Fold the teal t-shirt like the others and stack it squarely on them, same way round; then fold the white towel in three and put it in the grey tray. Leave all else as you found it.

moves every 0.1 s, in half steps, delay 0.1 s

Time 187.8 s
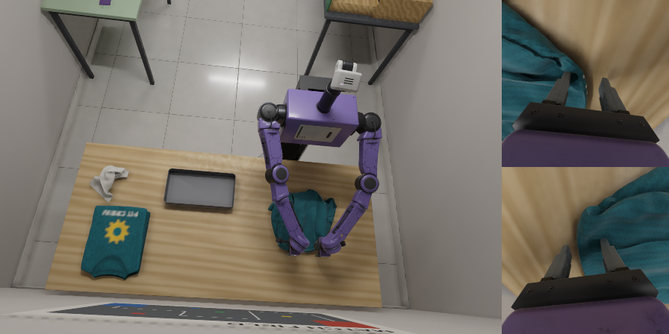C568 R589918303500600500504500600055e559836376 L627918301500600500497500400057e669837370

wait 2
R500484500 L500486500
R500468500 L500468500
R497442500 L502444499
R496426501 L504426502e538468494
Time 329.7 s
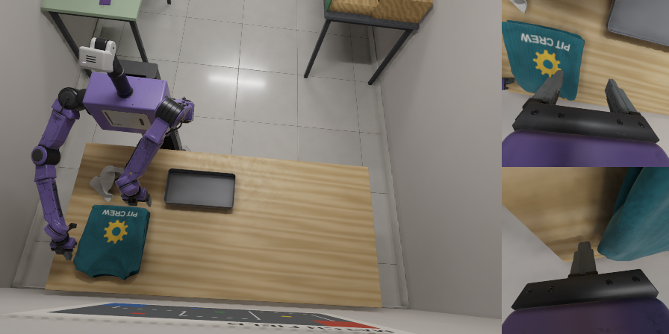C568 R311915287499587450600500497000e293846394 L402857343500599489600500496080e445755404

R510500500
R514500499
R516500498
R519500499
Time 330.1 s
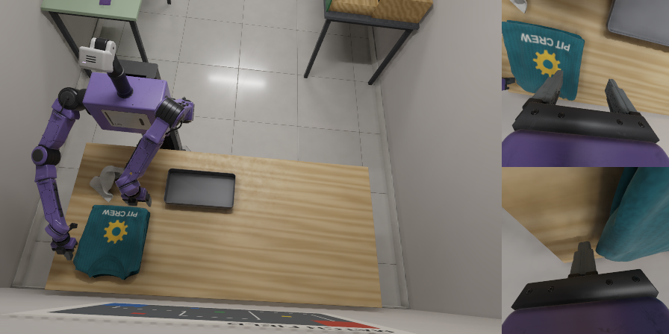C568 R313915287499587450600500497000e294846393 L402857343500599489600500497080e445755404

R522500499
R522498499
R522498499
R522498499
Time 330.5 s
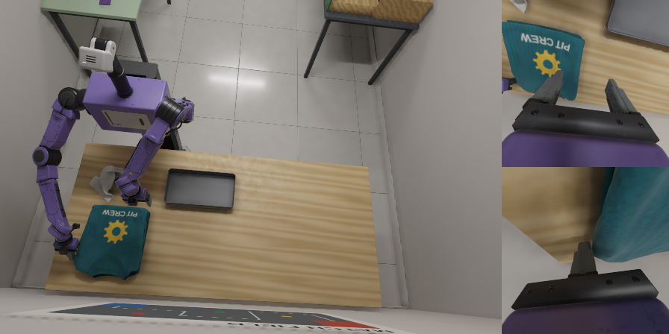C568 R316915287499587450600500497000e295846393 L402857343500599489600500497080e445755404

R522500499
R522500499
R520500500
R519498499e512506499
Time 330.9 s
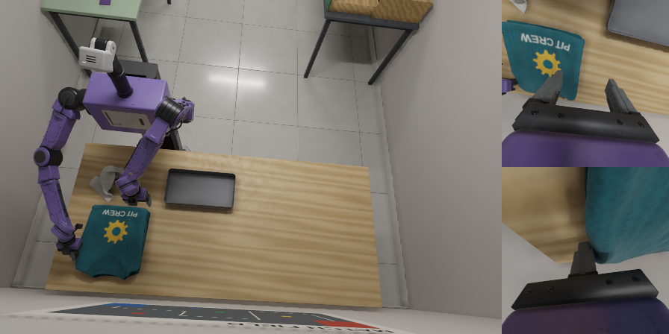C568 R318915287499587450600500497000e297845392 L402857343500599489600500497080e445755404

R516498501
R513500501
hold
hold
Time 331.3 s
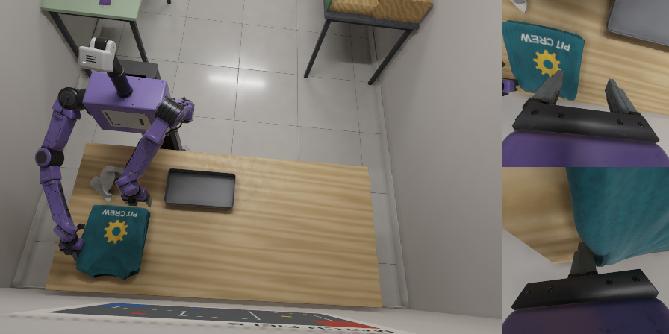C568 R321915287499587450600500496000e298846392 L402857343500599489600500497080e445754404

hold
hold
hold
hold
hold
R502498499
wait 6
R486500501
R470498502
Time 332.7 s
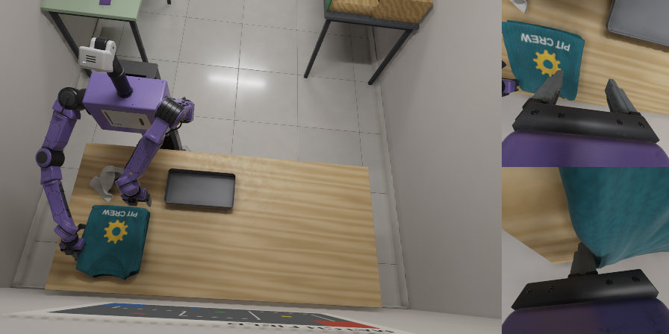C568 R322915287499587450600500497000e298846392 L402857343500599489600500497080e445754404

R455492506501502502500
R445482510503502500500
R451460521507500500500
R460434534512500499500e443478520
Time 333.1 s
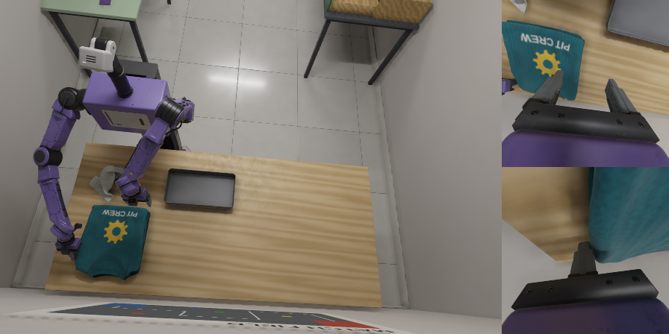C568 R317914287498587450600500496000e295845393 L402857343500599489600500497080e445754404

R475408550516500498500e435470523
R486392562519500499500e434464526
R495392571520500500500e440462526
R503402575520500500500
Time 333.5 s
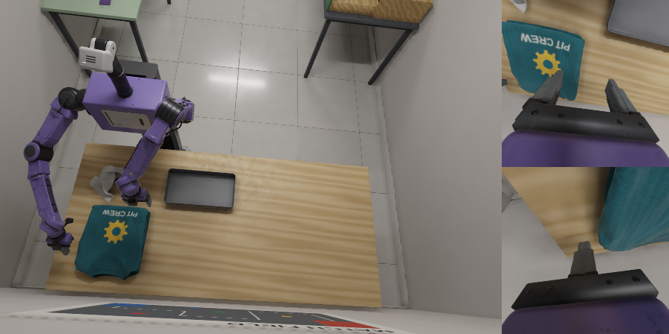C568 R312903294499590456600500496000e285841396 L402857343500599489600500496080e445755404

R509414580523500501500
R515426585524500500500
R520432595524500500500e460468524
R521438603524500500500e461474528
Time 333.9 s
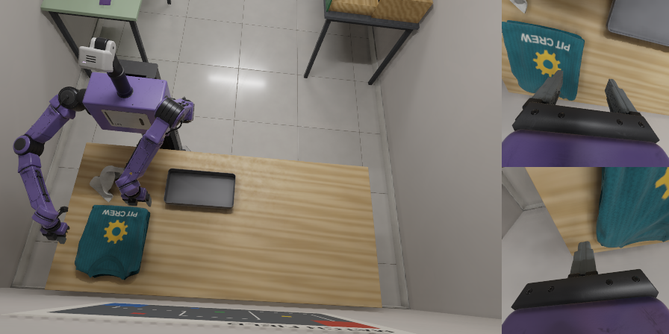C568 R312888305499594466600500496000e278835400 L402857343500599489600500497080e445755404

R521442611524500500500
R523446617524500500500
R524450618524500500500
R526456620524500500500e466470532
